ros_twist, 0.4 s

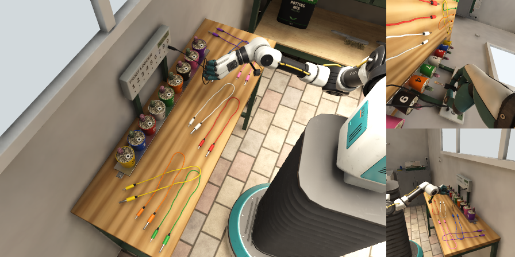R 544 -281 171, 91 -13 -39, 15 99 0, 2, tips 18 34 106, 18 57 108, 7 45 62, -10 44 56, -22 42 50. Base. Camera 332 483 1064, 16 -48 -86, -95 -31 -1

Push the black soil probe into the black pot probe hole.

twist: {linear: {x: 0.041, y: -0.048, z: 0.002}, angular: {x: 0.03, y: -0.02, z: 0.00}}
gripper: {position: 0.000}
thumb: {thumb_x: 0.000, thumb_y: 0.000, thumb_z: 0.000}
index: {index_x: 0.000, index_y: 0.000, index_z: 0.000}
middle: {middle_x: 0.000, middle_y: 0.000, middle_z: 0.000}
ring: {ring_x: 0.000, ring_y: 0.000, ring_z: 0.000}
little: {little_x: 0.000, little_y: 0.000, little_z: 0.000}
cmd_vel: {linear: {x: 0.000, y: 0.000}, angular: {z: 0.000}}
